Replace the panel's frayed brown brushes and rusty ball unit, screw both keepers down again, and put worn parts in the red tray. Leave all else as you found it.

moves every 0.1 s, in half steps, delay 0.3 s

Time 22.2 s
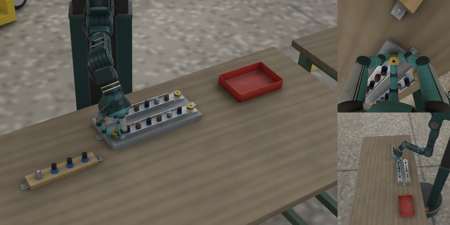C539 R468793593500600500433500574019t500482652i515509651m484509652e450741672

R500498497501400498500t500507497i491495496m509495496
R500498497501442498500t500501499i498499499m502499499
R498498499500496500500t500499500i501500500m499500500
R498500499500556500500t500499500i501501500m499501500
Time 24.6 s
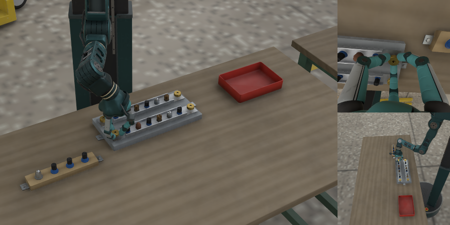C539 R468793593500600500401500488020t500482652i515509652m483510652e450739657

R500500500500616500500t500498500i502501500
R501500498499614502500
R503498500499606502500i499500501m502499500
R503498500497570500500i497498500m504498500
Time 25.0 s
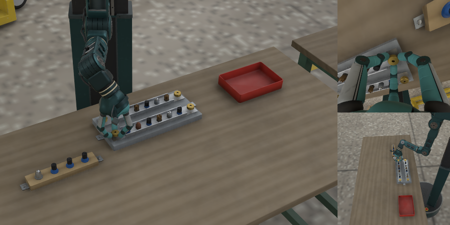C539 R468793593500600501412500548025t500479652i517510652m481511652e450740665

R501500498498530499500i497498500
Rt500499500i496498500m499500500
R500500500t500502499i497498498m504498498
Rt500507497i492495495m509495495
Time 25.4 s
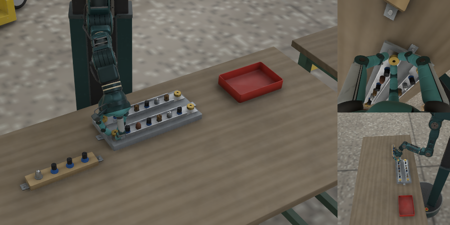C539 R468793593500600500456500590025t500478652i517510652m482510653e450741674

Rt500511496i486492492m516491492
Rt500511495i485491491m516491491
R500498500500496500500t500508497m516491492
R500500500500462500500
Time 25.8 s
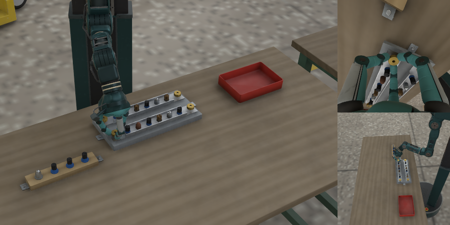C539 R468793593500600500457500590021t500481651i515509652m483510652e450741674

R500500500500422500500
R500500500500398500500
R500500497500388500500t500509496m515492492
R500500497500384500500
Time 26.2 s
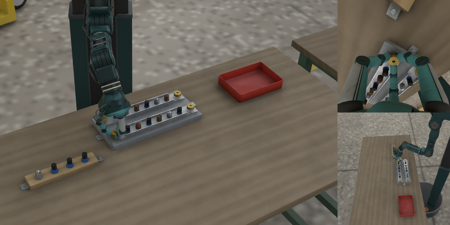C539 R468793593500600500442500581019t500482651i515509651m484509652e450741673

R498498499500384500500t500508496i487492493m513493493
R501498498501416498500t500503498i494497497m506497497
Rt500499500i501500500m499500500
R498498499500524500500
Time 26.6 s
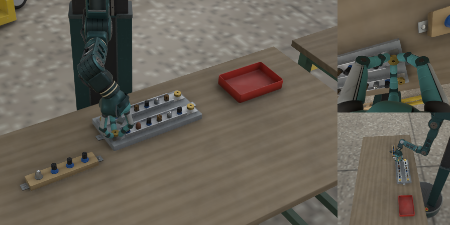C539 R468793593500600500401500514019t500482651i515509651m484509652e450740663

R498500499499576502500t500498500i501501500m499500500
R499500502499608502500i501501500
R500500503500616500500
R502500501500614500500
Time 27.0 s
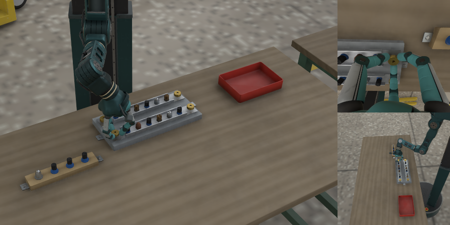C539 R468793593500600500400500503023t500480651i516509651m482510652e450739658

R500500500500610500500t500497502i501501501
R501500498497582500500t500501502i497499501m504498501
R501500498497538500500
Rt500504500i496498500m499500500
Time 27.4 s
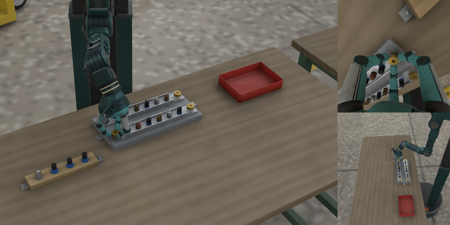C539 R468793593500600501434499575024t500479651i517510652m482510652e450741670

Rt500505500i500500499m499500499
R500502500500474500500t500503499i495497498m506496497
R502502501503434500500t500506497i489494495m514492495
R500500503503404500500t500510494i483490491m519489491
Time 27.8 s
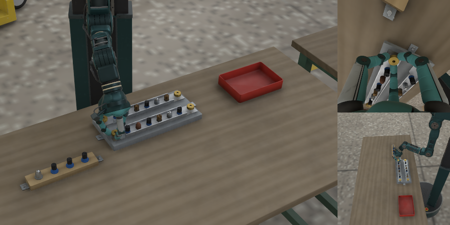C539 R468793593500600500456500590022t500481652i516509653m482510653e450741674

R500500500500390500500i485491492m517490492
R500500500498386499500t500512494i484490490m518490490
R500500500498384499500i484491491
R500500500501404498500t500506497i491495495m510494495
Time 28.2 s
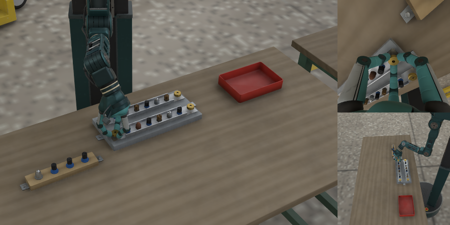C539 R468793593500600501418499558018t500482652i515508652m484509653e450741670

R500498500501448498500t500501500i499500500m501499500
R499500502500504500500t500499500i501500500m499500500
R497500500500562500500t500498500i501501500m499501500
R499500502502600501500t500498500i502501500m499501500
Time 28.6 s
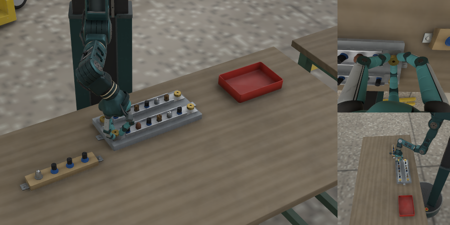C539 R468793593500600500401500489019t500482652i515508652m484509653e450739658

R499500502500614500500t500498500i502501500m498501500
R500500500499616502500t500497500i503502500m497502500
R500500500499614502500t500497499
R503498500498594499500t500499500i495497500m506496499
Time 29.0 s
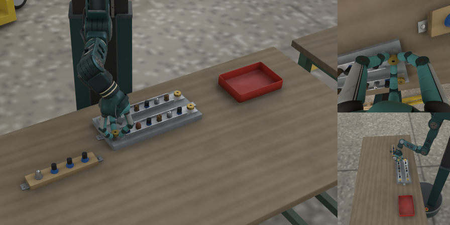C539 R468793593500600501407499536024t500480652i517510653m482510653e450740663

R503498500498554499500t500499501i495497500m506496499
Rt500498501
Rt500501500i497498498m504498498
R500502500500482500500t500506498i492495495m509495495
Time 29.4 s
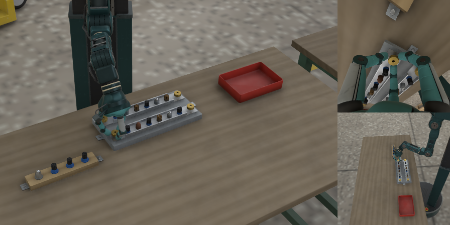C539 R468793593500600500454500589026t500477652i517510653m482510653e450741673

R500502500500442500500t500511495i486492491m515491491
R500500497500406500500t500511495i484491491m517490490
R501498496498388499500
R503498497500384497500m514492492
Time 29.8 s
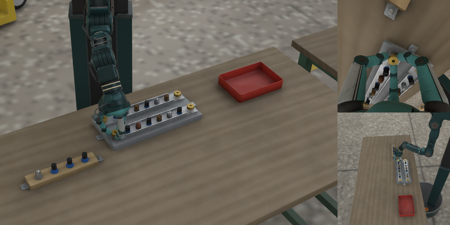C539 R468793593500600501448499586021t500479651i515509652m484509652e450741673

R503498497501384498500i486492492
R503498497501398498500t500505498i491494495m510494495
R504498498501440498500t500501499i498499499m502499499
R503498500500494500500t500499500i501500500m499500500
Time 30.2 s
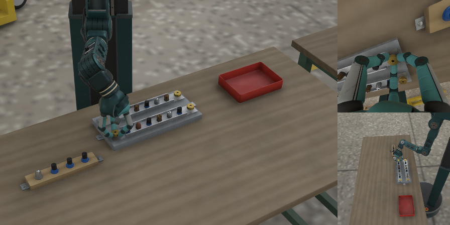C539 R467793593500600500403500524018t500481651i514508651m485508652e450740665

R503498500500552500500t500498500i501501500m499500500
R502498501500594500500t500498500i501501500m500500499
R502500501500614500500
R502500501500616500500
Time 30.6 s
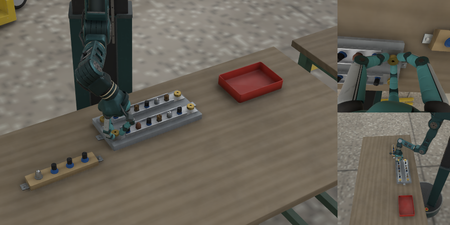C539 R468793593500600500400500495022t500479651i515509652m483510652e450739657

R502500501500614500500t500501500
R500500500500600500500t500500502i501501501m499501501
R501500498497560500500t500505502
Rt500498501i499499500m501500500
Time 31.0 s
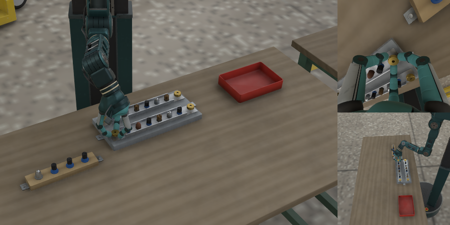C539 R468793593500600501420499560024t500478651i517510652m483510652e450740669

R500500500500504500500t500504498i491495496m509495497
R499500502500492500500t500509496i484491493m516491493
R500500500500454500500t500513495i482489491m518490491
R500500500500416500500t500510496i483490491
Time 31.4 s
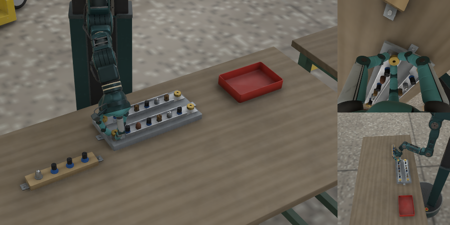C539 R468793593500600500456500590024t500479652i517510653m482510652e450741674

R500500500500394500500i483490490
R500500500500388500500
R500500500500384500500
R500500500501388498500t500507497i486492493m514492493
